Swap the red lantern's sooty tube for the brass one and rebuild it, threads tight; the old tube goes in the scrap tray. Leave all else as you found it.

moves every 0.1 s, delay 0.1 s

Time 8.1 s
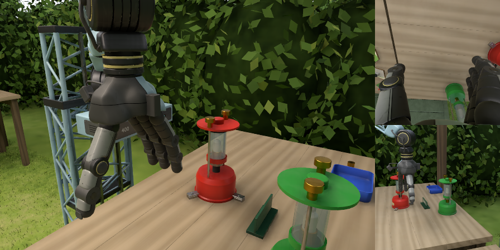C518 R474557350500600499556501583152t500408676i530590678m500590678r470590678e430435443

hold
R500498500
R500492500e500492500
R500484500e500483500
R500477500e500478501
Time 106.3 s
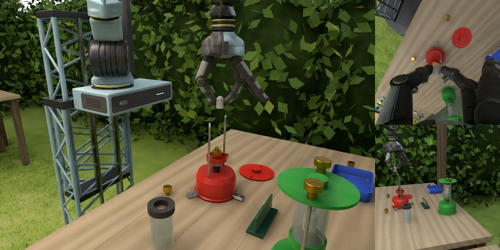C518 R523540434500600500600500503018t500477676i530614666m500518678r470616664e439399469

R506536533501482500500
R505542528501485500500
R505545524500487500500
R504547520500488500500e529519469
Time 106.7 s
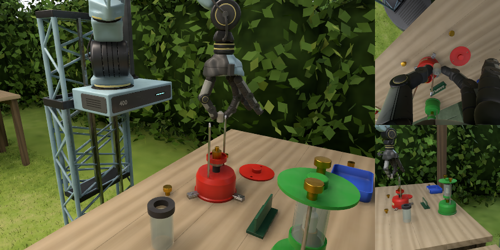C518 R525554446500600500596500526018t500477676i530614666m500518678r470616665e446402462

R503549516500489499500
R502550511500491499500
R501548509500493500500
R501543505500495500500
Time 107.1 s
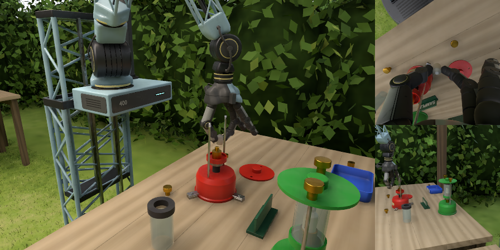C518 R526578454500600500590500543018t500477676i530614666m500518678r470616665e461411450

R500537502500497499500
R499526500
R500517500
R500510500
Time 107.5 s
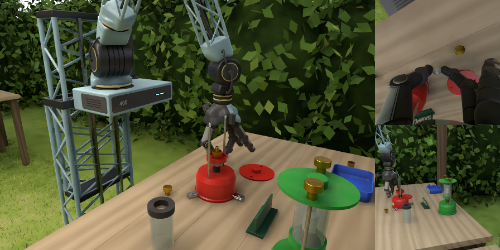C518 R527593455500600501588500547018t500477676i530614666m500518678r470616665e475420445

R500506500
R500503500
hold
hold
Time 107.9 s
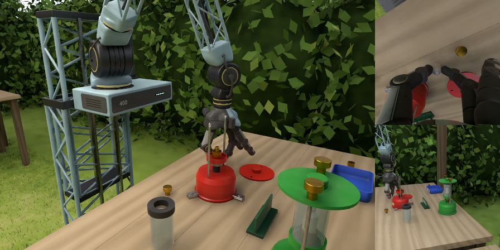C518 R527596455500600501588500547018t500477676i530614666m500518678r470616665e478422445

R500499500
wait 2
R500505500499500500500e504503499
R500509500e509505499
R500509500e510505501
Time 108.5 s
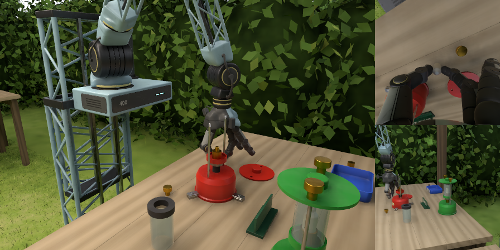C518 R527596455500600500588500547018t500477676i530614666m500518678r470616665e479422445

R500507500i500505497m500498500r500503498
R500505500t500501500i500502499m500499500r500501499
R500503500t500499500i500499500m500500499r500499500
Ri500498502m500500499r500499501
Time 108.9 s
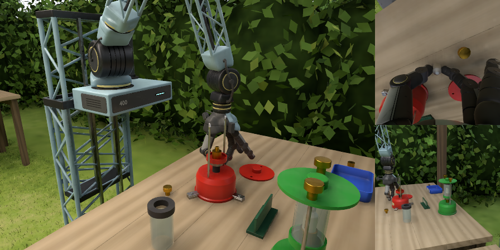C518 R527599455500600500588500547018t500477676i530616665m500519678r470617664e482424445

Rt500498500m500501500
R500500500m500502500
Rt500497500m500503500
Rt500496500i500503498m500506500r500502498
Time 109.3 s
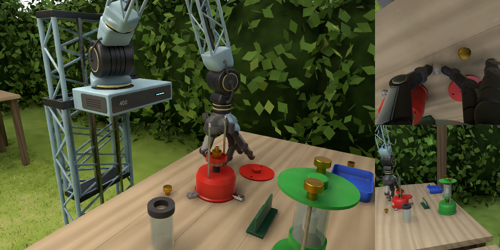C518 R527600455500600500588500547021t500476676i530614666m500520678r470616664e482424445

Ri500507495r500505495
Ri500508494m500504500
R500498500i500506494r500509492
R500489500i500504496r500508493
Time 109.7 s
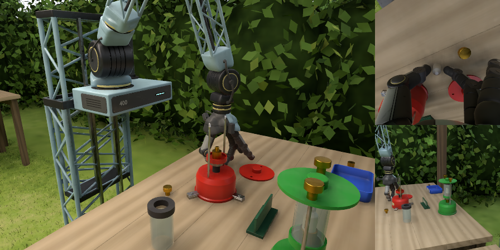C518 R527600455500600500588500547030t500472676i530620661m500525678r470616665e483424445

R500478500t500499500i500503497m500502500
R500464501i500503497r500503497
R500454500t500499500i500503497r500503497
R499448499500505500500i500503497r500503497
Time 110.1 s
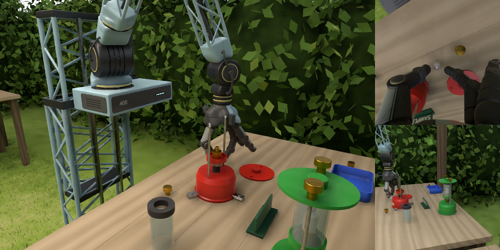C518 R527590455500600499588500547033t500471676i530620661m500527678r470619662e474419447

R499446497501512500500i500503497r500507494
R499446493501518501500i500503497e459476524
R498447488501524501500i500503497r500507493e464478529
R497451483501530500500r500503497e470480533
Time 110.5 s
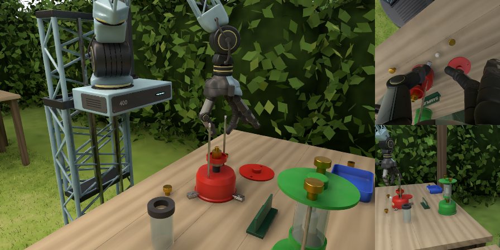C518 R526567453500600499595500532034t500471676i530617664m500528678r470622660e455407456

R497455479500535500500i500505496r500502498e477483533
R496461475500539501500
R495468471501542501500i500506495r500504496
R494477468501545501500i500505496
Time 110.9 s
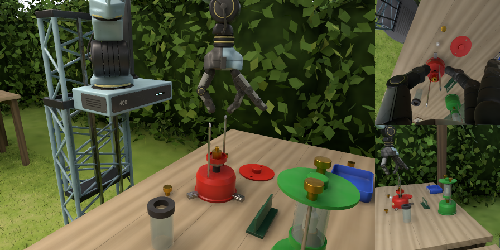C518 R525547445500600499598500482034t500471676i530619662m500528678r470622659e444399471

R494487466500546501500i500505496
R494500467500546501500r500503497
R494511469499545500500r500503497
R494526472499542500500i500502498e511510476
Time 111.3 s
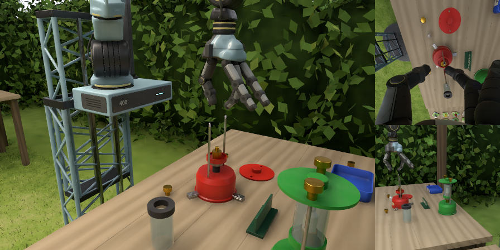C518 R522541430499600501564501423034t500471676i530623658m500528678r470622660e444398472

R496537478499538500500
R497543484499529500500r500503497
R499541492499520500500
R499533498499511500500
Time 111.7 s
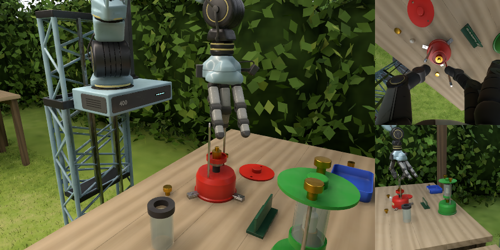C518 R520553421500600501516501401034t500471676i530623659m500528678r470621660e451404461

R499523500499505500500r500503497
R500513500499502500500
R501507501r500503497
Rr500503497
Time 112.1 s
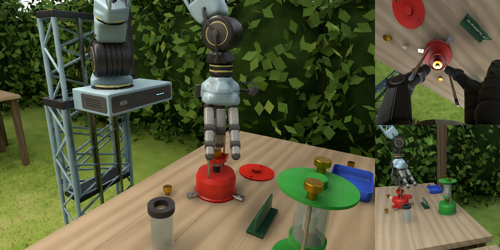C518 R519566419499600501500501400034t500471676i530623659m500528678r470619662e457408455

R499501500r500503497
Rr500503497
Rr500503497
Rr500504496
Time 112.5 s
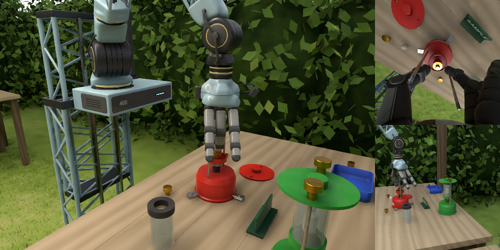C518 R520567420500600500500500400034t500471676i530623659m500528678r470616664e457408455

hold
Rr500506495
hold
R500501500
R500504500r500505496
R501508500500501499500r500505496
R501510500r500505496
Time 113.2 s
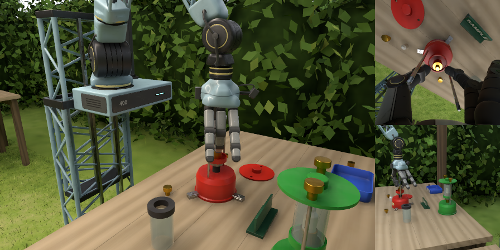C518 R520568420500600500500500400034t500471676i530623659m500528678r470619662e458408454

R500509500t500502500i500502498m500498500r500504496
R500506500t500505500m500495500
R500504500t500505500
Rt500505500m500495500
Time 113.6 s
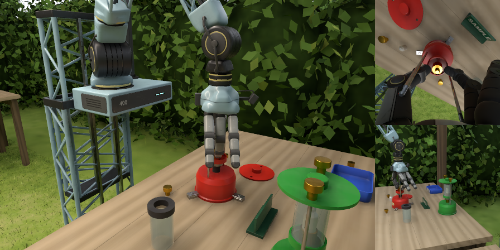C518 R520572419500600500500500400032t500472676i530622659m500527678r470623658e459410452

Rt500501500m500495500
Rm500499500
Rt500511496i500501499m500485494r500497503
R500500500500497500500t500522491i500498502m500469485r500493506
R500500500500482500500t500530486i500494505m500459477r500493506
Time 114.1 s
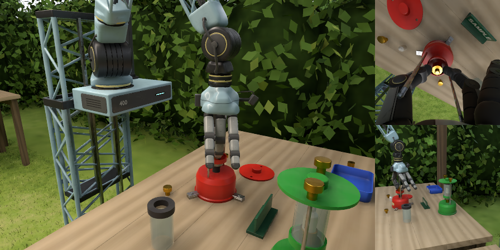C518 R520572419500600500500500400023t500475676i530622660m500521678r470624657e460410452

R500500500500470500500t500528487i500492506r500492506e490503488
R499499499500478500500i500492506m500459478r500492506
R499499499500492500500i500494504r500492506
Ri500498501r500492505
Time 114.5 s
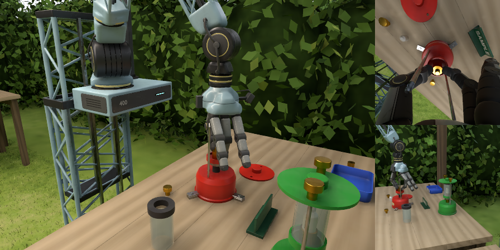C518 R520573420500600500528500404020t500477675i530613667m500520677r470616664e457411449

R500499499500500500500r500492505
Ri500503498r500492505
Rr500492505
R500499499500497500500
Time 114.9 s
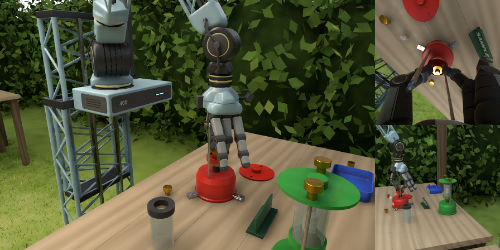C518 R520573420500600500531500405020t500477675i530604673m500520677r470605672e457411449

R500499499500479500500
R500499499500460499500
R500499499500451499500
R500499499500449500500e483507481
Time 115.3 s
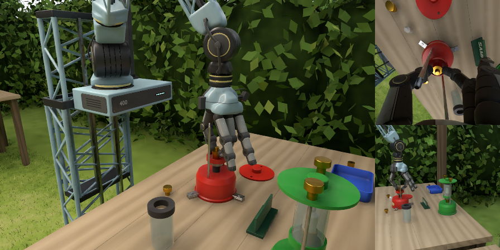C518 R520573420500600500558500419020t500477675i530605672m500520677r470599675e455412446

R500499499500450500500
R500499498500450499500t500525489m500463481
R500499498500449499500t500512496i500501499m500482493
R501499498500450500500t500499500i500501500m500499500e482512477
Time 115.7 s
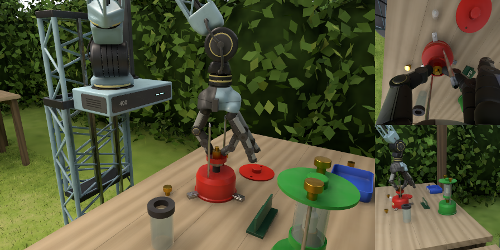C518 R520573420500600500598500482020t500477675i530605672m500520677r470599675e448415438

R501500498500463500500m500500499
R501500498500483500500i500502499m500501500
R501500500500509500500t500500499i500502499
R500500501500534500500t500499500i500502499m500501500r500502499
